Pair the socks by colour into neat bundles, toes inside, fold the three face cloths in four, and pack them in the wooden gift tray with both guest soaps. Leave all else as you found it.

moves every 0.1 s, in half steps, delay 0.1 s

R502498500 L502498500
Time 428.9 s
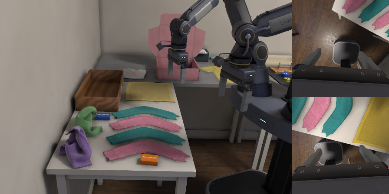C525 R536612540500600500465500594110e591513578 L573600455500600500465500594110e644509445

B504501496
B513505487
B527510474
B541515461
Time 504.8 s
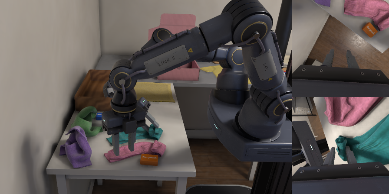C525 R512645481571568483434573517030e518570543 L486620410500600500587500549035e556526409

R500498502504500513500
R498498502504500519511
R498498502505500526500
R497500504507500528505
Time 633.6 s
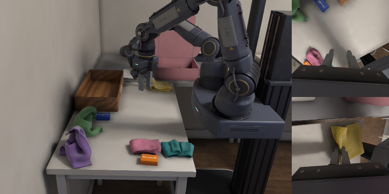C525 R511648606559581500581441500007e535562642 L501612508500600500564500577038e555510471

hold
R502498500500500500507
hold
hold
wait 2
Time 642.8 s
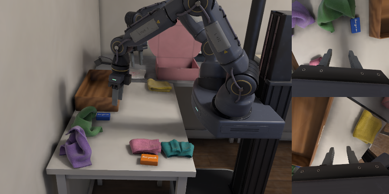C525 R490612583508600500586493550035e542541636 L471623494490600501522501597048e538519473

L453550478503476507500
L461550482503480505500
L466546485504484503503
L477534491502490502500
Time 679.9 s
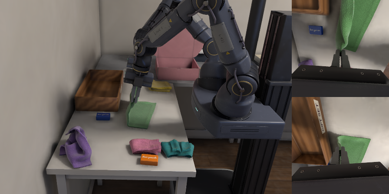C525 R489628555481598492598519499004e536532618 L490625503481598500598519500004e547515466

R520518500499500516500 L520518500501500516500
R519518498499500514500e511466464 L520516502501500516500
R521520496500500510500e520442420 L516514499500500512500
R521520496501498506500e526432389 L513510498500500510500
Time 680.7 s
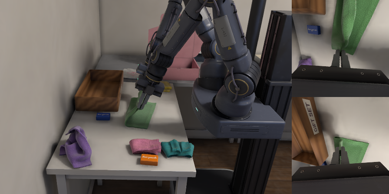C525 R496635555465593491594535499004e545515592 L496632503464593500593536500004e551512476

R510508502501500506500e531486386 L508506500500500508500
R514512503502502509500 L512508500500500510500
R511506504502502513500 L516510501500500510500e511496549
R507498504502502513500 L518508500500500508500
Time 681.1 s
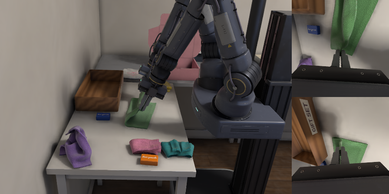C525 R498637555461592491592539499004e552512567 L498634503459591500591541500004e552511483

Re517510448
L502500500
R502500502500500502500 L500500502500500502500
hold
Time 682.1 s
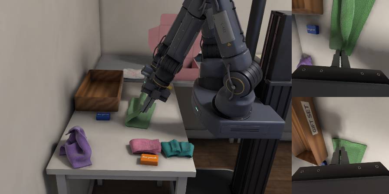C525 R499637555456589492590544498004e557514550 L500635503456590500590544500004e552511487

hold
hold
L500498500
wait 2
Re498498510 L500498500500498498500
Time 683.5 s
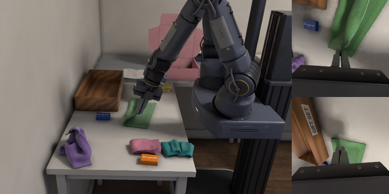C525 R500638554450587499587550493004e562518540 L495637501470595503594530514004e547514476

R515508495504510509500 L501510494511480488500
R517510497504510509500 L505512495508480489500
R517512497504508509500 L509514494508480491500
R517514497502508509500e530538451 L513518495510478492500
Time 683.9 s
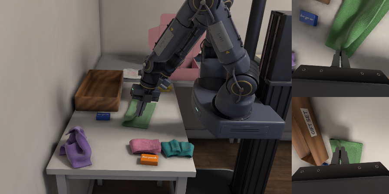C525 R503640553445583505582555488004e569524527 L495639500477597506594521529004e543517470

R519516498502508509500e529540455 L513520495509478494500
R519518498502508509500e531542455 L515520495507480493500
R521518498504506509500e536546454 L515520495505482493500
R521518498504506509500 L515518495505484493500
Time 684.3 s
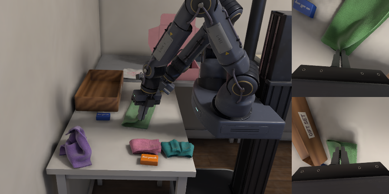C525 R507644552440580510578561485004e576533517 L498643498481598509589514543004e541518469

R521516498502504509500 L517518497505486493500
R518514500502502509500e530538471 L516516499505488493500
R516512501 L515514499504490493500
R512510500501500504500 L510508500503494495500
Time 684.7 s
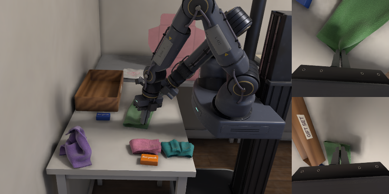C525 R511647551436575513574566485004e584542509 L500647498485598511585507552004e538520468

R508506502 L508504500
L506502499500498498500
hold
hold
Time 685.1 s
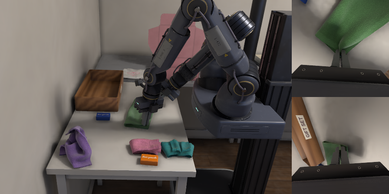C525 R512648551435575513573567485004e586546507 L502648497487598511584505554004e537521467

hold
R502498500500500500508 L502498502500500500510
Re495492505 L502498502500500500508
R502498500500500500515 L502498502500500500518
R502496502e493490507 L502500502
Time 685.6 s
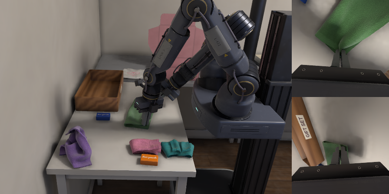C525 R512648551435575513573567485004e586545508 L502648497487599511584505554004e537521467

R502494502500500502512e495488505 L502502500500500500516
R504492501e496486509
R506490499500500500500e502482511
R510488500500500498500e504478513 L502492500
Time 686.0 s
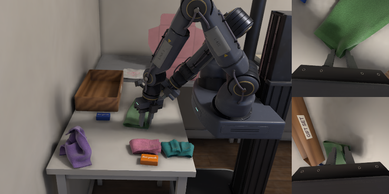C525 R512647551434574513573567485022e585542509 L502649497487599511584505554030e537522467

R514486501501498496500e507472518 L504482501
R523476498504496493500e514454533 L505468497500496502500
R529466496507492487505e518434553 L505454493500494500503
R522464492508486481500e507422569 L504446489500490500500
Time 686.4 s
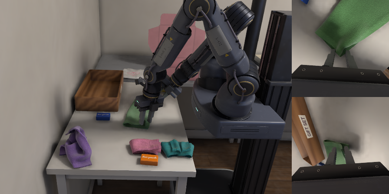C525 R515644551437576513575565487022e587536514 L502645497487598511584505554030e540520465

R512466492511478478508 L500446482500486500504
R502470492511474476500 L494454478500484498500
R499474494511472478510 L491460476498484498500
R495478493512472480500 L491468476498482498500
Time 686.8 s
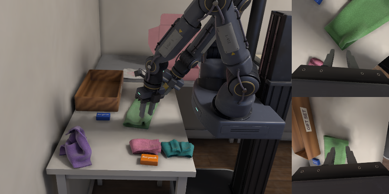C525 R518637549447584511585553503030e586520529 L502635493486599510578505562034e549515460

R495480493512470480503 L491470476498482498500
R495482493512468480500 L487474473498482498500
R495484495510468482500 L487476473498482498500
R493484493510468482500 L486478471498480500500
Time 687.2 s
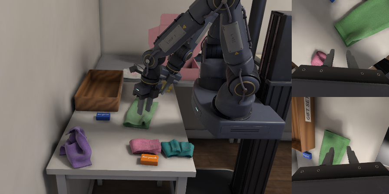C525 R516633547458590508589539525036e579512544 L499629488487599508570504571034e554513458

R493484493510468482505 L486480471498478500503
R490484490507468483500 L484482470500478500500
R490486488507466485500 L484484470500478500500
R489486485505466485500 L484486468500478500500
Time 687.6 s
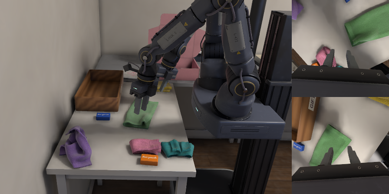C525 R514630546469595506584525548041e571508557 L496625481487599505559504581034e556513457

R489486485505466485505 L482488468500478500500
R486486487505466487500 L482488468500478500500
R487488485505466487500 L482488468500478500500
R485488483505464487500 L480488467502478500500
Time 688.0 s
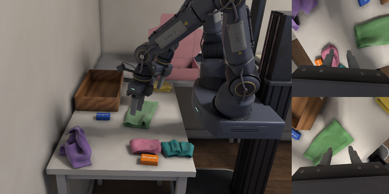C525 R512627543478597503571514568046e564507566 L492622475486599503545503589037e557513456

R483488482505464487503 L480490467502478500503
R481490482504464489500 L478492467500478500500
R481492482502464488500 L478492469500478500500
R482492480502464488500 L478494469500478500500
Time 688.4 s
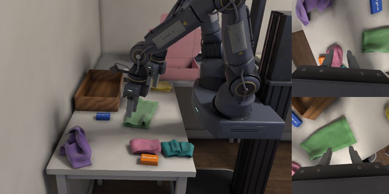C525 R508625539486599502552505585049e557509570 L487621467486599502530503595040e556513456

R482492480502466490503 L480494469502480500500
R483494482502468492500 L481496472502482500500
R485496485500472492500 L483496474500482500500
R490498490499480494500 L487498481500486500500
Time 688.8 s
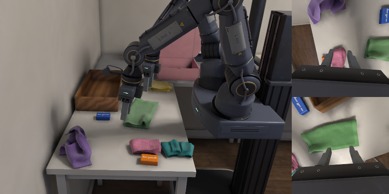C525 R504624535493600501530501595052e551512572 L483620461486599501516501599040e554515455

R493498495499488496500 L492498490500492500500
R498498498500494498500
R500498500500498500500
hold
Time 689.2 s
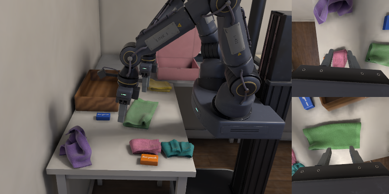C525 R502623533497600501520500598052e548513572 L480620458486599500509501600040e552515455

hold
L502498500
hold
hold
R504500503
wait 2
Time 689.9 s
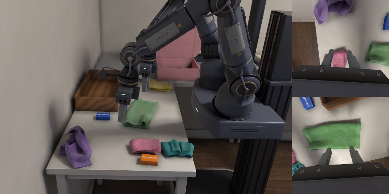C525 R502623533497600501519500598052e548513572 L480620458486599500509501600040e552515455

hold
R498502500
R495508497
R489516492500500498500
R486524487500498498500
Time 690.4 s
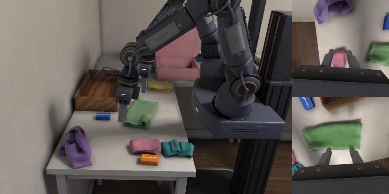C525 R501625532497600501519500598052e547514571 L480620458486599500509501600040e552515455

R483532484498498498500
R481540484
R482546486498500498500
R488546489500498498503
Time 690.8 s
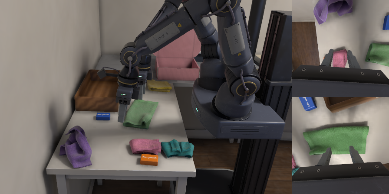C525 R497632529499600500519500598052e541518567 L480620458486599500509501600040e552515455

R493546495
R496548497500500500500
R500544500
R502538502
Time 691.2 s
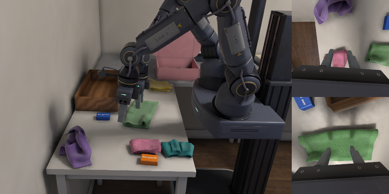C525 R495642528500600501518499598055e535524562 L480620458486599500509501600040e552515455

R502526502
R502516500
R502506500
hold
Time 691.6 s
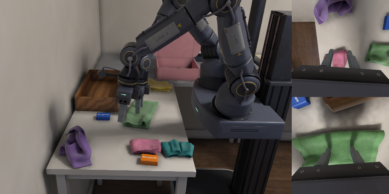C525 R495648528500600500518500598055e532527560 L480620458486599500509501600040e552515455

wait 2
R502502502
R502504502
R502506502
R502504500
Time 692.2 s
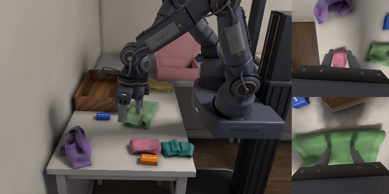C525 R495648528500600500518500598055e532528560 L480620458486599500509501600040e552515455

R502504500
R500504500
R500506502500500500497
R502506502500500500493
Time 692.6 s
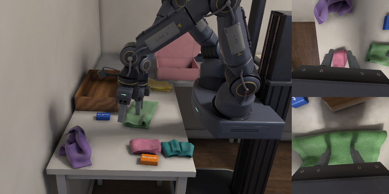C525 R495650528500600500518500598055e531529559 L480620458486599500509501600040e552515455

R502506502
hold
R502504502 L502498502
hold
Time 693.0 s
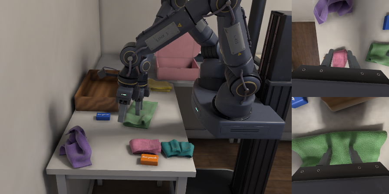C525 R495650528500600500518500598048e530529559 L480620458486599500509501600040e552515455

hold
R504504501500500500496
hold
R504506503500500500495
hold
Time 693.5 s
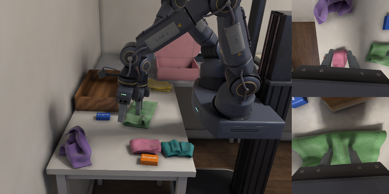C525 R495650528500600500518500598045e530529559 L480620458486599500509501600040e552515455

R502504502500500500494
hold
R502506502500500500495
hold
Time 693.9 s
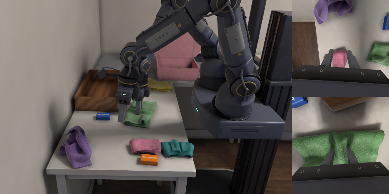C525 R495650528500600500518500598034e530529559 L480620458486599500509501600040e552515455

R504504503500500500495
hold
R504504503500500500495
R504506503
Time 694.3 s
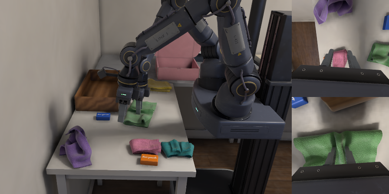C525 R495651528499600500518500598025e530529559 L480620458486599500509501600040e552515455

R504506501500500500494
hold
R504504503500500500494
hold
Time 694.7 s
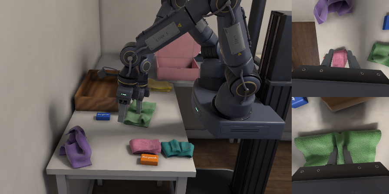C525 R495651528499600500518500598016e531529559 L480620458486599500509501600040e552515455

R502506502500500500494
R502506500500500498494
R502504500500500498495
R502504500500500500495
